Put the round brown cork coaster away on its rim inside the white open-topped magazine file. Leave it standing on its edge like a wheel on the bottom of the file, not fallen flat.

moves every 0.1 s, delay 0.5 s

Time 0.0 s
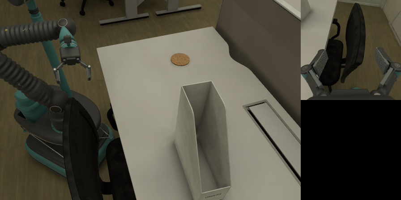C549 R427653405522538410406484470096e320649449

hold
R500497500
R500491500e500491500
R500483500e500482500
R500476500e500478500
R500475500e501479500
R500477500e500479500
R500479500e500479500
R500483500e499480500
R500491500e499485500
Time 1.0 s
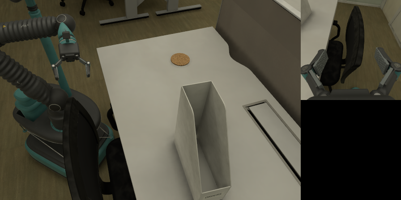C549 R427646405522538410406484470096e320643449

hold
hold
hold
hold
R516493493501500499460
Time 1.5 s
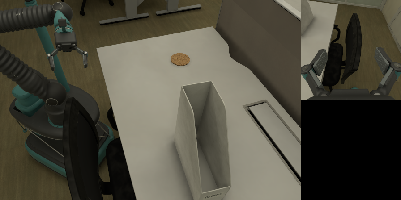C549 R427636405522538410406484470096e320633449

R533487487502501499460
R544484483502502499460
R547483481502501498500
R549483481503501498500
R550483480503501498460
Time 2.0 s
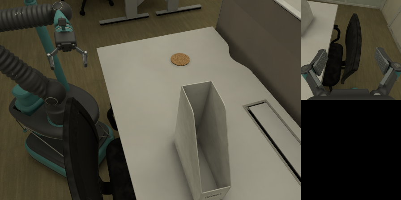C549 R430635404523538410406485470096e322632451

R551484480502501498460
R551485480502501498471
R551485480502501498500
R550487479502501498500
R550488479502501498500
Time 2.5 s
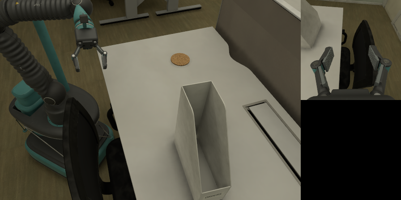C549 R455626394521543412405489472054e349621457

R551489479503501498500
R551489479503501498500
R551490479502501498500
R551491479502501497500
R550492479502501497500
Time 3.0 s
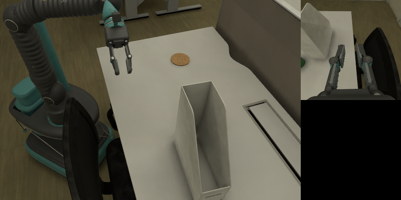C549 R482619383520547414404493474026e380618452

R542494482
R535496486501500499500
R525496490501500499500
R513500495
R502499499
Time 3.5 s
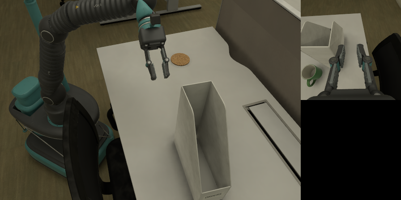C549 R509614372519552417403498477026e415627443

hold
hold
R501504496
R503508491
R504513485
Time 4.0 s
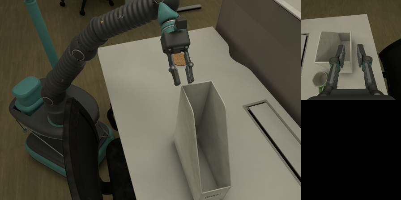C549 R520613368520553418403500477026e433638437

R504515483
R504516482
R505516483
R504515484
R503512487500499499488
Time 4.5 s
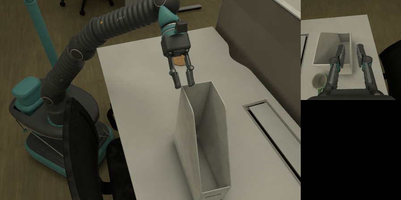C549 R521616364519553417403500477026e432638436

R503511489
R502510490500500500500
R503509492
R502507494
R501504496
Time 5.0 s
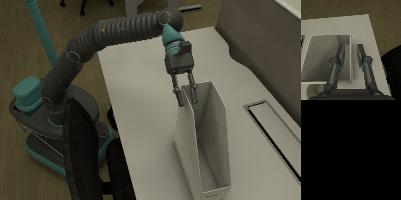C549 R523624355520553417403500476026e431638433

hold
hold
R500500500500500500486
hold
hold
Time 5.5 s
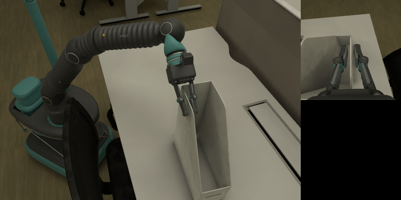C549 R524629351520553417403500476014e431638431

hold
hold
hold
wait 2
R498497502
R496494506500501500500
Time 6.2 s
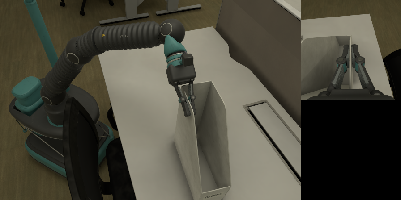C549 R525629351520553417403500476003e431638431

R491492511500503500500
R487493516500504499500
R482494524500506499500
R478496530500507500500
R475498533500508500500
R473499534500508499500
R473500535501508499500
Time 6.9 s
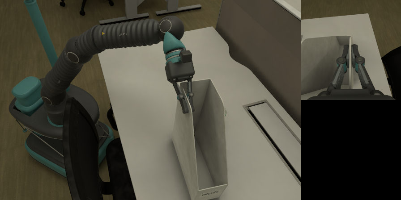C549 R522627354517553417402500479003e429636434

R474500535501509500500
R474500534500509500500
R474500534500509500500
R473499534501509499500
R475500534501508500500
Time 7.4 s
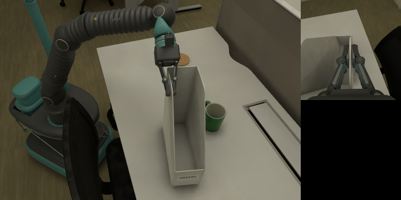C549 R509626371507552415400500492003e416628443

R478501530500507500500
R482503524500506500500
R487504516500505499500
R492505511
R496506506500502500500
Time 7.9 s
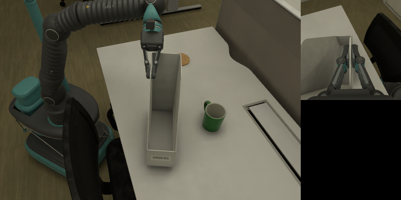C549 R495626390493553415400500508003e407623450

R498504502
R500503500
hold
hold
R501501500500500500510
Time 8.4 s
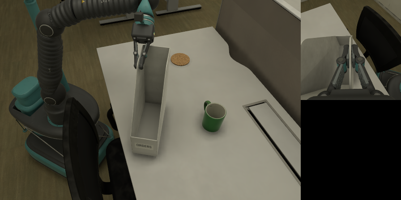C549 R487628400486553416401500516003e402622452

R501501499500499500508
hold
hold
R500500500
hold
R500499500500500500510
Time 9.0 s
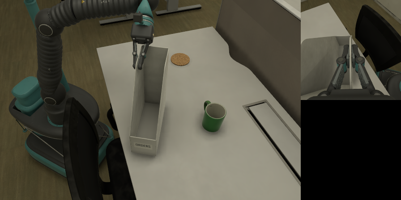C549 R487629400485553416402501517003e402622452

R500494502
R500488503
R501484505
R501482505
R501477508
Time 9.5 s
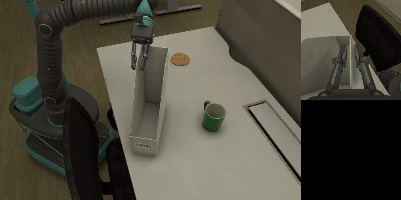C549 R487629400486553416401500517014e402622452

R502474510
R502476510
R501481507
R501490504
hold
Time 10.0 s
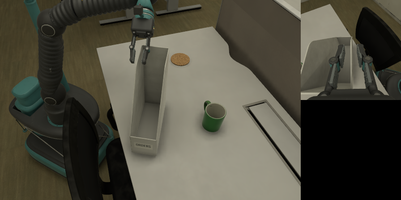C549 R487621402486553416401501517026e405623453

R500500500
hold
R500500503500501499474
R504501518501501495500
R508502535502501489500
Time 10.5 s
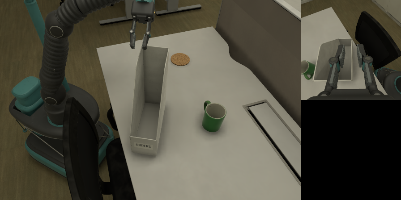C549 R488612406486553416401500517026e410625454

R511505547503502485500
R513509552504503483500
R515514553504503482500
R516517552504502482500
R517521549505502482500
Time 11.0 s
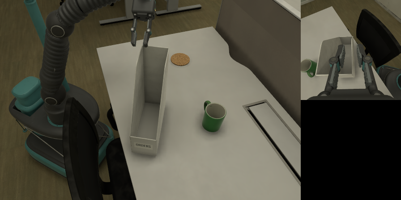C549 R490612414489555417402508518015e411625456

R518525548505503482500
R519528546505503483500
R520530544504503483500
R520533541504502484500
R520535540505502484500
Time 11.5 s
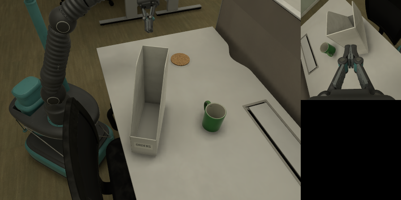C549 R498620442505561421411538524000e411626464

R520536538505502484500
R521538536505503485500
R522540534504503486500
R522541532504502486500
R521541530504502486500
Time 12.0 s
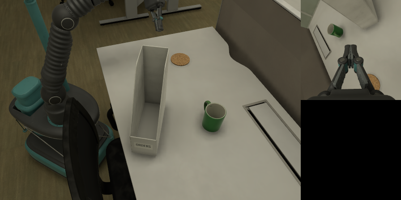C549 R509637465520563425428561532000e412627471

R521542529505502486500
R521544528505502487500
R521544527504502488500
R521543524503501488500
R518537521503501490500
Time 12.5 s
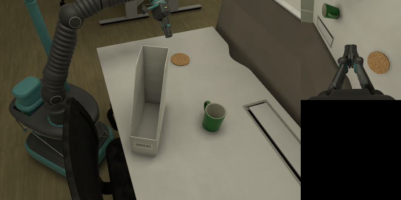C549 R520658483534561428448576540000e417631478

R510522512503501494500
hold
hold
hold
hold
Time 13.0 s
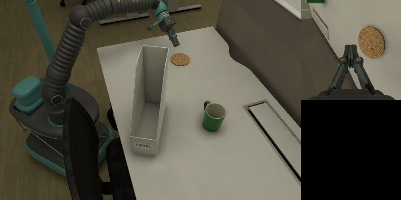C549 R531681497544557430467582546000e424637486

hold
hold
R500499499
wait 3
R507505489
R515510477
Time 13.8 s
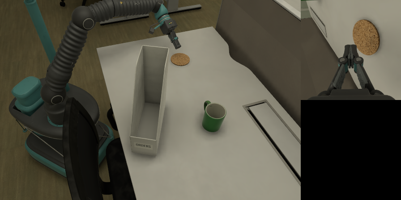C549 R532683498545557431469582548000e425638487

R522515466
R525516463499499499500
R521517469
R513517480
R507516489
R503515494
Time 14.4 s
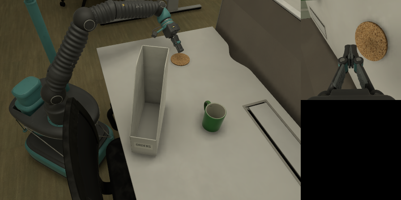C549 R538687490545557431469582548000e428639484

R498510502
R494504509
R489499517
R485500523
R480500530
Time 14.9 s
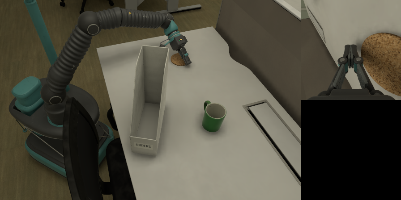C549 R545696479546556431469583547000e432640480

R478501534
R477501536
R477502536
R476503536
R476504536
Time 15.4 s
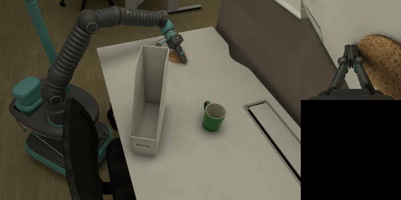C549 R538696489546556431469583547000e429640484

R477504536
R477504537
R476505537
R477505535
R480505531
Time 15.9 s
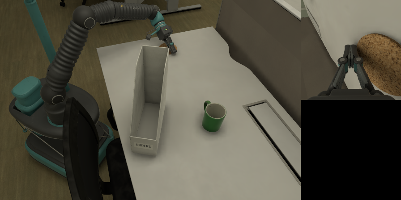C549 R525695508546555431470583546000e424639492

R484504525
R491495514
R497485505501500501530
R497476503499500499500
R492477507496499496500
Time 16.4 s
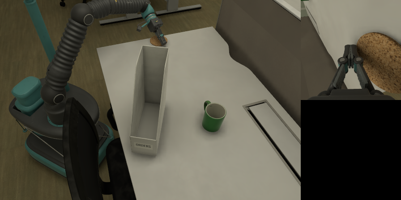C549 R514695526547555430470584546000e420641500

R485485514491497493500
R480492520487496490500
R478496524485496489500
R477496523485496489500
R477496523485496489500
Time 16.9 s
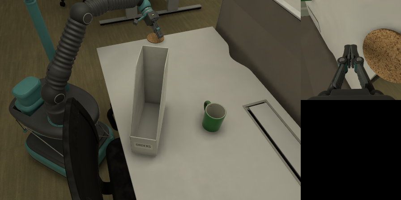C549 R510687531548552430471585544012e417641502

R477497523485496489500
R478503522486497489500
R480510520488497490500
R487522513492498494500
R495531505496499497500
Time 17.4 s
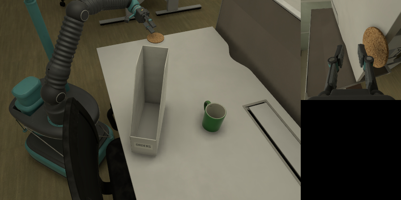C549 R498684543561523424487597518030e411643510

R500533500
R500528499
R500516499
hold
hold
